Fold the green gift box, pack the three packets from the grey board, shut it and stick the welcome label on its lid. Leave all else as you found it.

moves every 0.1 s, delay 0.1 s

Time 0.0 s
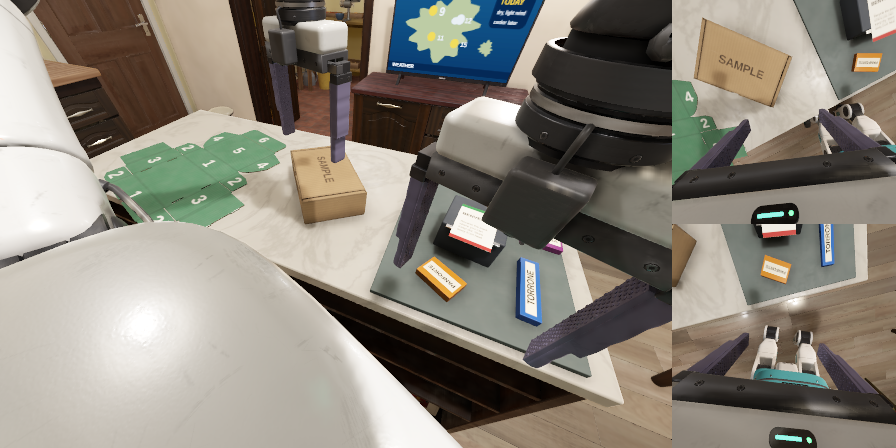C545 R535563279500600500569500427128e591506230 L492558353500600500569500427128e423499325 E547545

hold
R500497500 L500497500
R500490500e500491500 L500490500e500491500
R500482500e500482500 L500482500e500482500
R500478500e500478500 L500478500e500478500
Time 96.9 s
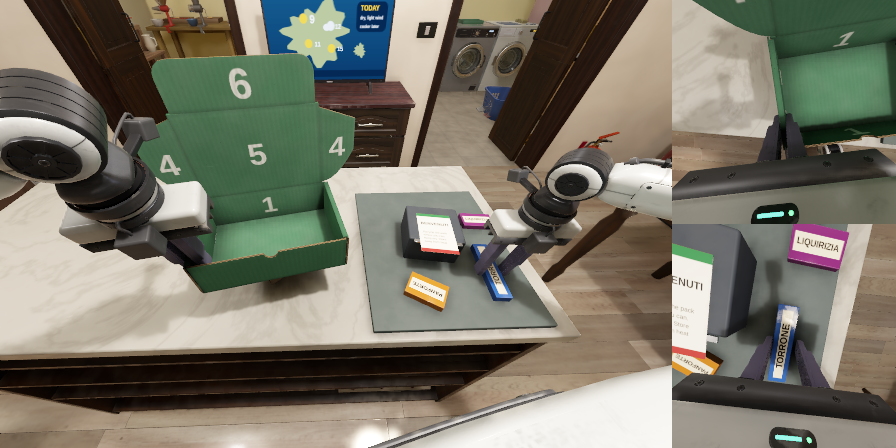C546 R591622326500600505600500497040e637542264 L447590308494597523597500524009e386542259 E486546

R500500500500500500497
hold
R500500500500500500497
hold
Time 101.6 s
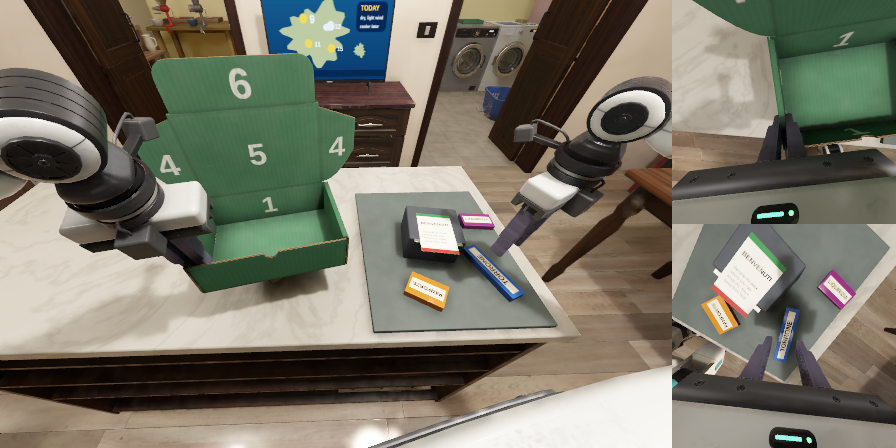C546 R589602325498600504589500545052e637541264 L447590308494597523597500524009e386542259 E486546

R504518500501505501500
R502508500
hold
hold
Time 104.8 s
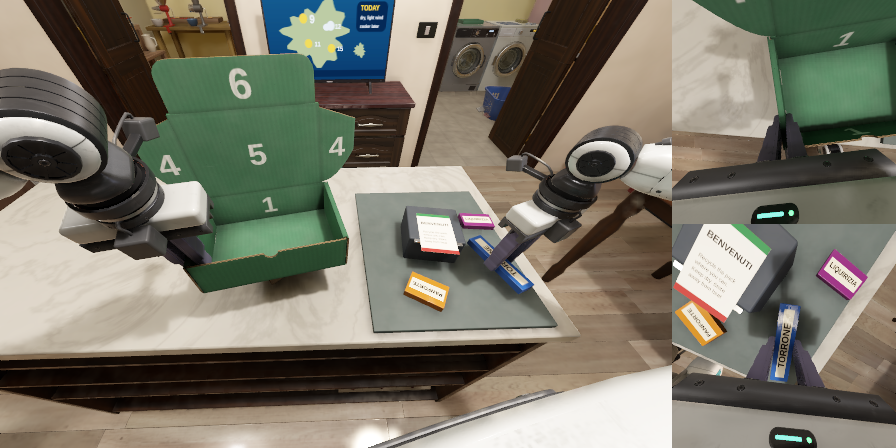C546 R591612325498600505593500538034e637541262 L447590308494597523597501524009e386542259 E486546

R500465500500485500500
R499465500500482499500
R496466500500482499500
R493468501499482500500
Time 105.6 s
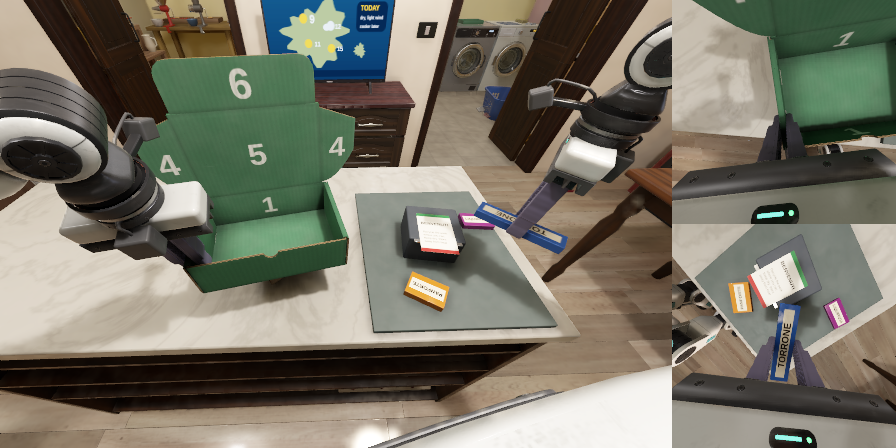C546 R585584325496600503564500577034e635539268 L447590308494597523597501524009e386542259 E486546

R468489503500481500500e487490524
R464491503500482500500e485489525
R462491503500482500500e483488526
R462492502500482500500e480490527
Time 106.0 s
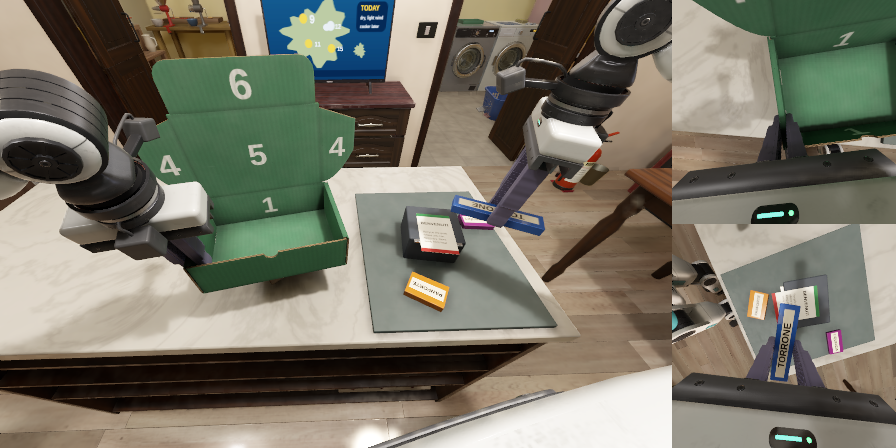C546 R572579327495600502540500592034e629534279 L447590308494597523597501524009e386542259 E486546

R462492503500482500500
R463492503500482501500
R463492503500482501500
R462492503500482500500
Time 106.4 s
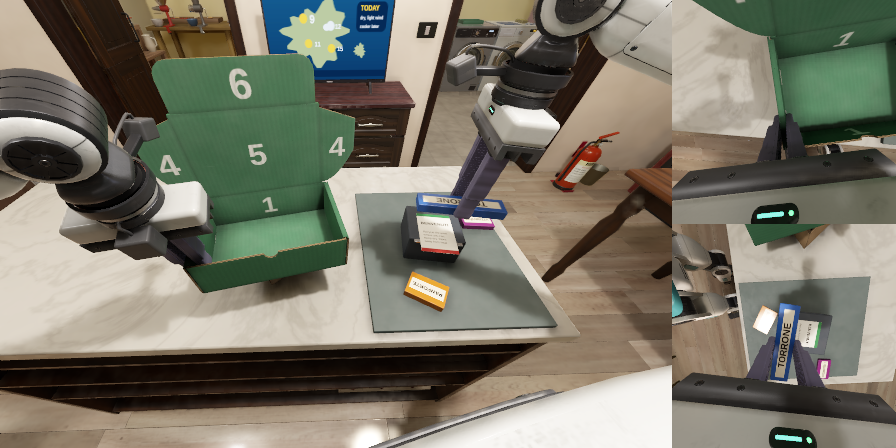C546 R555575328495600501513500599034e620530291 L447590308494597523597501524009e386542259 E486546

R462491503500482500500
R464492503500482501500
R471494502500485501500
R479495502501490500500
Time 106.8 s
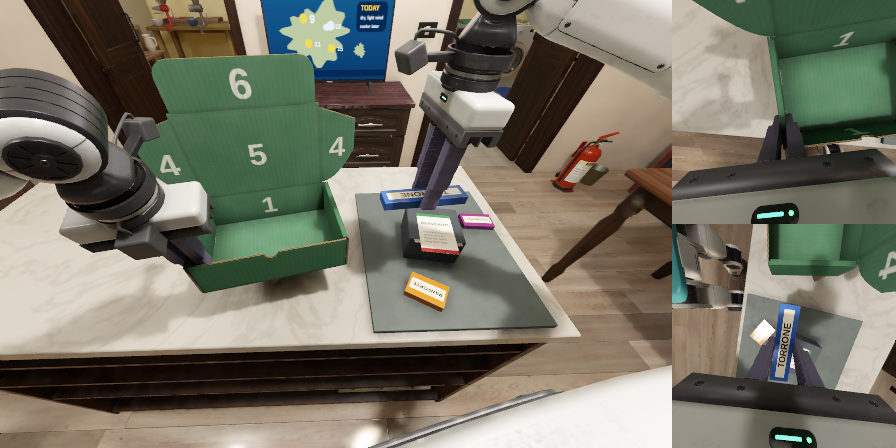C546 R539572329495600499485501599034e608527301 L447590308494597523597501524009e386542259 E486546

R489497501501495500500
hold
R500500500500500501500
hold
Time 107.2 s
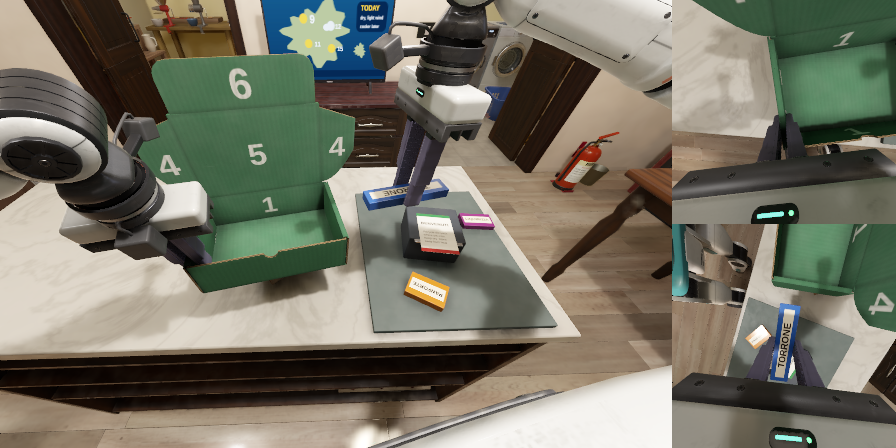C546 R533571330496600499476500597034e603525304 L447590308494597523597500524009e386542259 E486546

R498499499
R487499496e491495504 L500501500501500499500
R473500493e481493509 L500502500501500498500
R459500490e470491513 L499501500501500498500
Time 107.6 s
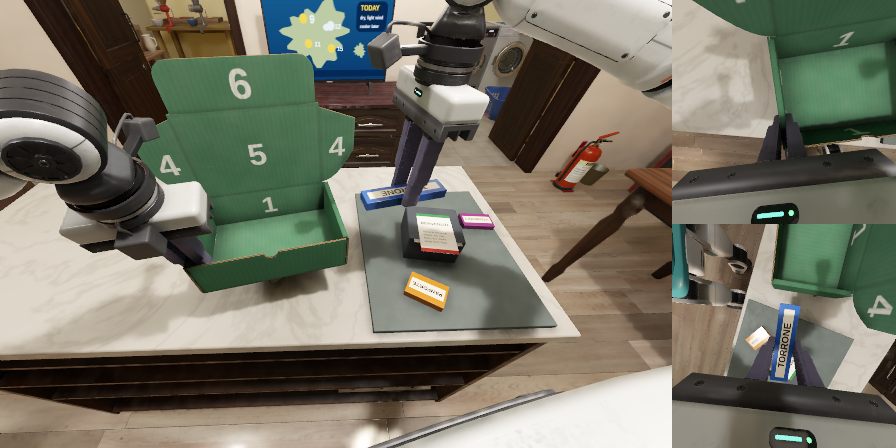C546 R531570329495600499476500597034e601525304 L447590308494597523597500524009e386542259 E486546

R451501487e461491515 L499500500
R448501485e457492514
R447500485e454493512
R447500485e453494509
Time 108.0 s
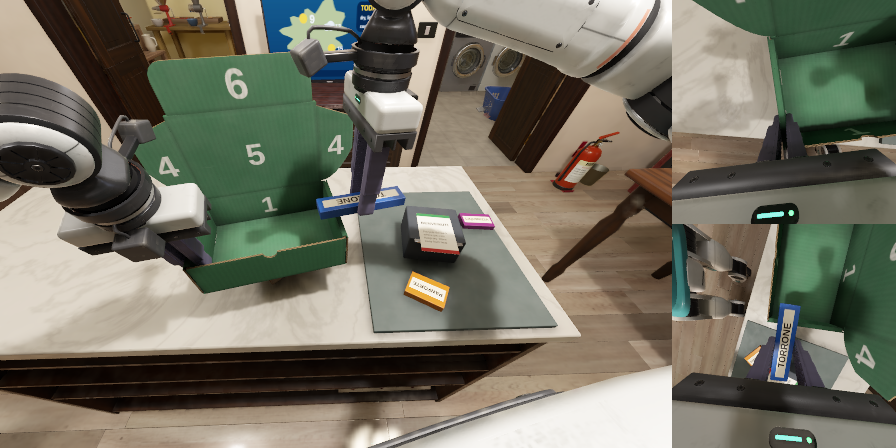C546 R511571324495600499476500597034e586521310 L447590308496597524597499524009e385542258 E486546

R448501486e454493505
R455502488
R464503490
R477507494
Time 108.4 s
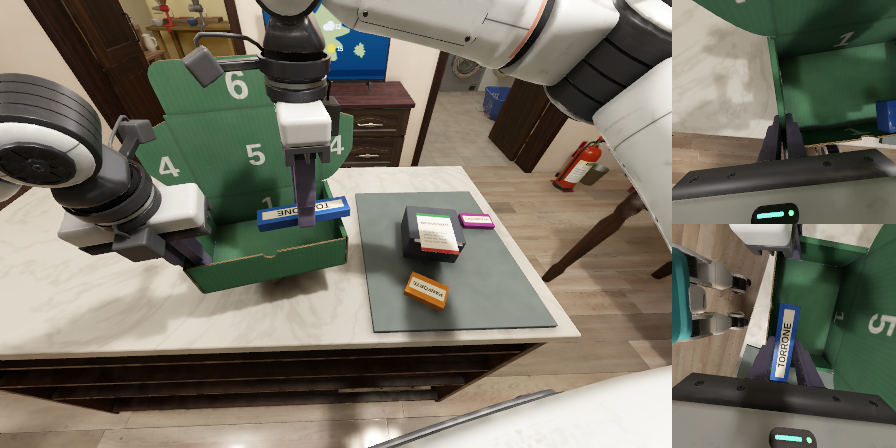C546 R489571318496600499476500597034e566518313 L447590308496597524597499524009e386542258 E486546

R488513498
R494525501
R497535501
R499535501
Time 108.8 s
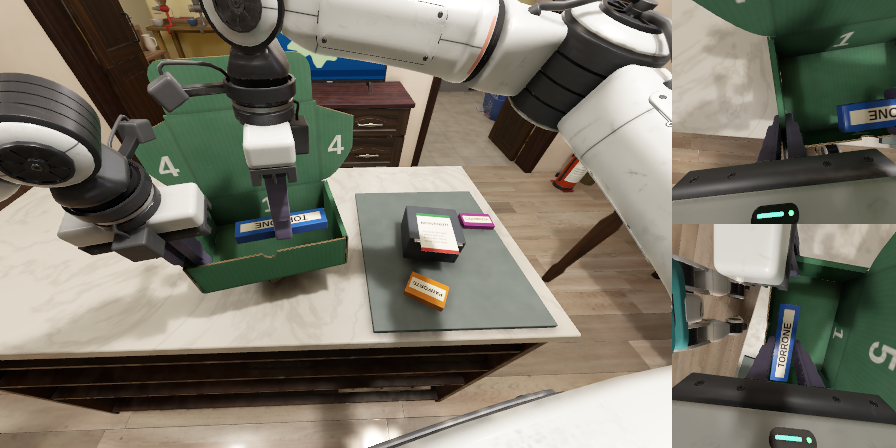C546 R482578317495600499476500597034e559521314 L447590308496597524597499524009e385542258 E486546

R500529501e502512503
R500521501e502508502
R500516500e501506501
R500514500
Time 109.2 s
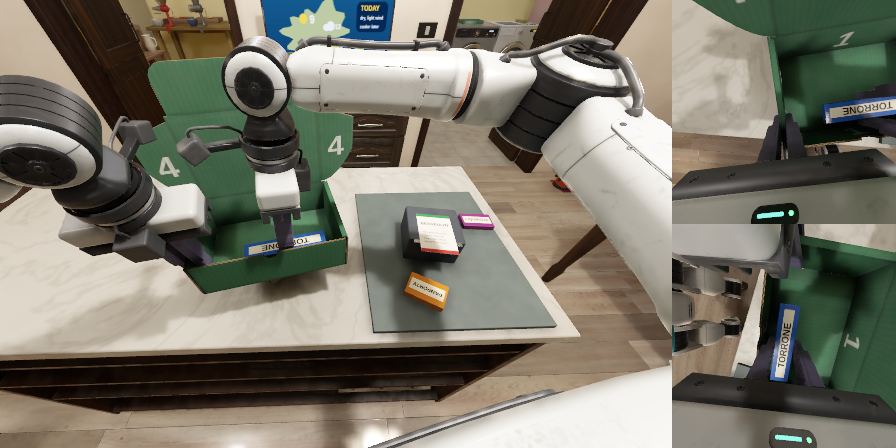C546 R482591317495600499476500597034e560528315 L447591308496597524597499524009e385542258 E486546

R500512501500500500509
R500507500
hold
hold
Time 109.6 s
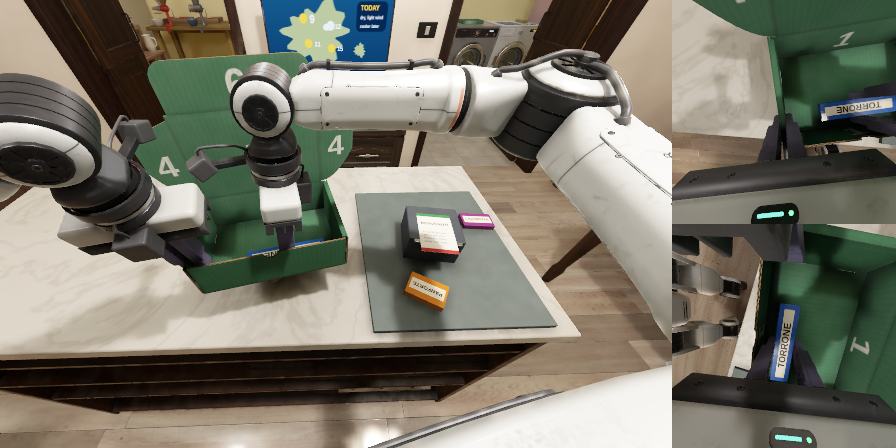C546 R481596317495600499476500597034e560530316 L447590308495597524597499524009e385542258 E486546

hold
hold
hold
hold
R500486500
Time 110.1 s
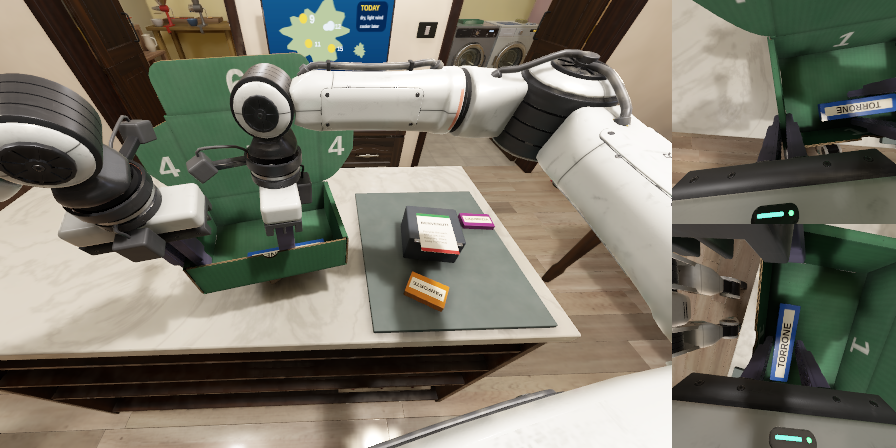C546 R481596317495600499476500597043e560530316 L447590308495597524597499524009e385542258 E486546

R500470500
R500457499
R501452498
R503461499e500479495
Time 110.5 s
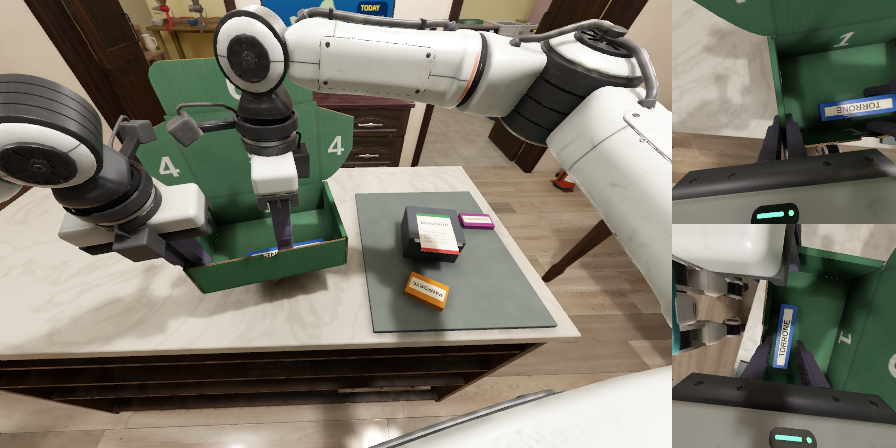C546 R482582317495600499476500597043e560525315 L447590308495597524597499524009e385542258 E486546

R506476500500501500500e504485496
R516485503500503500500
R527488506500506501500
R540493511500509501500
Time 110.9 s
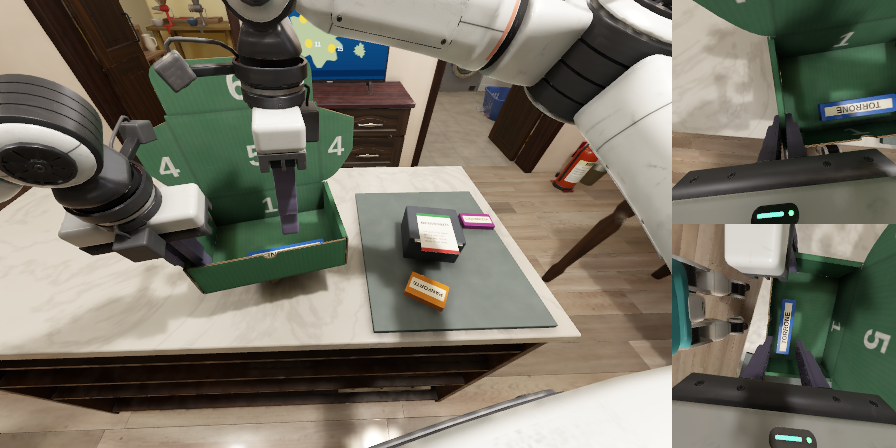C546 R487571317494600499479500598043e563518313 L447590308495597524597499524009e386542258 E486546

R549498513500510501500
R552500514500511501500e552506492
R553500515500511501525e551506488
R553500514500511501500e549506484
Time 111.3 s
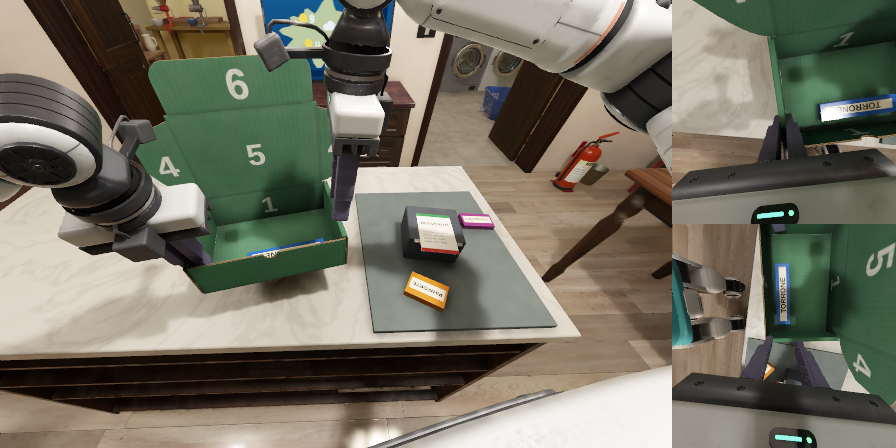C546 R508570323492600501495499600043e582520311 L447590308495597524597499524009e385542258 E486546

R553502512500511501500e547507481
R552504504500511501500
R550508493500512501500
R545512479500512501500
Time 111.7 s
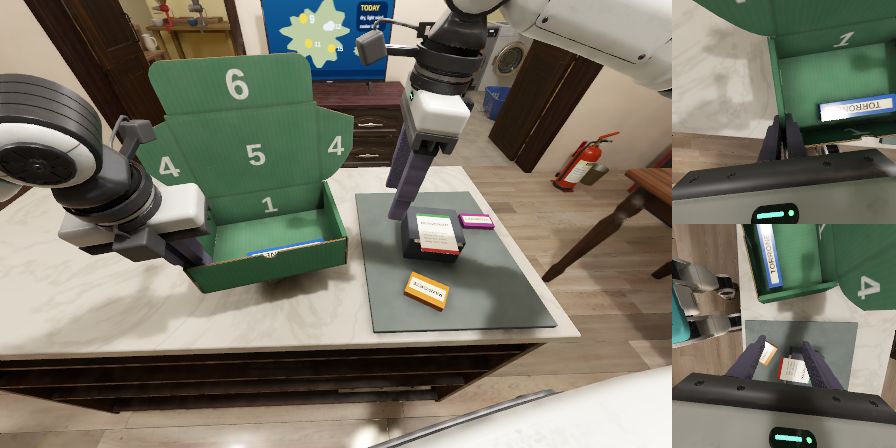C546 R530571326489599503511499599068e604524303 L447590308495597524597499524009e385542258 E486546

R539516468500512501500
R533521465500512501500
R527526468499512501500
R519535478499511501500
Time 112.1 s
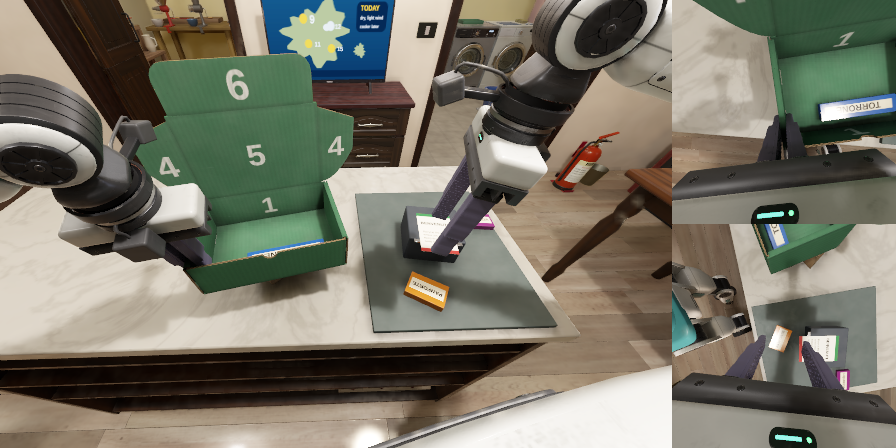C546 R547579313488599506530498595068e622531288 L447590308495597524597499524009e385542258 E486546

R511544488499511501500
R505550497500511501500
R502551503500509501500
R501542505500505501500
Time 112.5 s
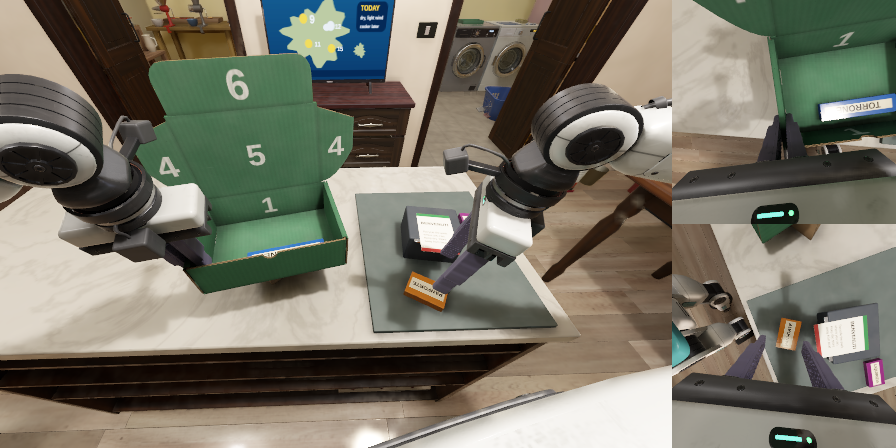C546 R551599309487599507545499589068e630538278 L447590308495597524597499524009e385542258 E486546

R501530505500502501500
R500516503
hold
hold
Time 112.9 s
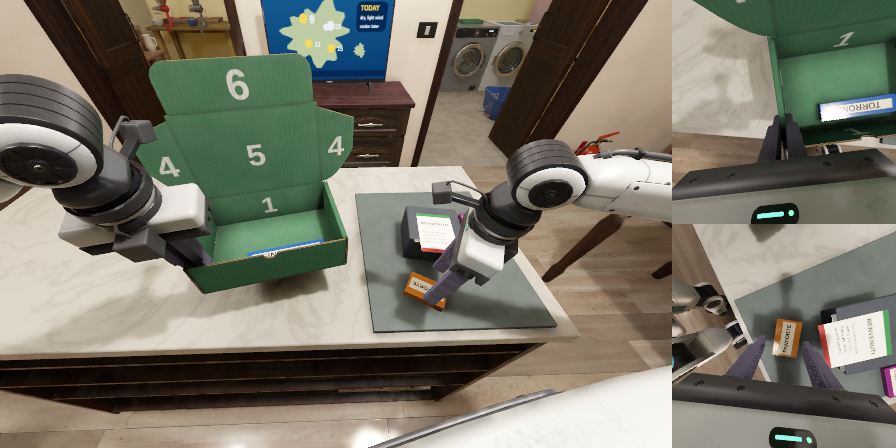C546 R551610311486599507548500588068e631541278 L447590308495597524597499524009e385542258 E486546

R500499500
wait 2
R500511503e499500503
R501522505500500500497e498501504
R501527505
